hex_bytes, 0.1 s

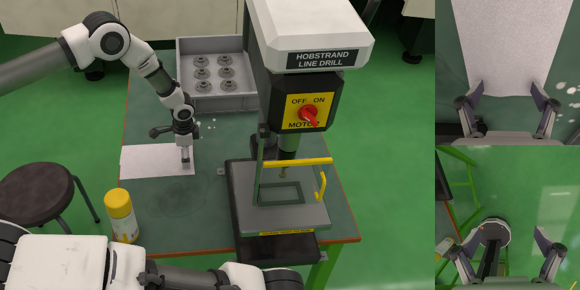R 71 684 187, 0 100 0, 9 0 -100, 96. L -104 983 887, 0 100 1, -10 -1 100, 88. Camera 1732, 0 72 69, 100 0 0

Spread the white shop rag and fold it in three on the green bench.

8017FF80080080080000084A7D57DF80180492B05B
